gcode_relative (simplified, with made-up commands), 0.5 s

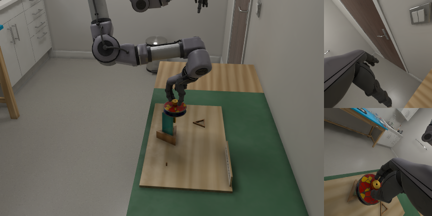R 328 -391 203, 0 1 -100, -54 84 1, 31, tips 15 24 124, 22 70 125, 5 70 125, -11 40 66, -27 38 59. L 584 422 336, 7 2 -100, -48 -87 -5, 96, tips 15 12 123, 26 -105 124, 5 -106 125, -16 -106 122, -40 -102 103. Base. Camera 177 -1472 862, 8 84 -54, 100 -9 0

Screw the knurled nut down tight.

T1 G91 G1 X0.0 Y0.0 Z0.0 A-0.4 B-0.3 C0.1 S22.5
T1 M100 (thumb) -0.1 3.9 1.0
T1 M100 (index) 0.5 -5.3 0.0
T1 M100 (middle) 0.0 -5.3 0.0
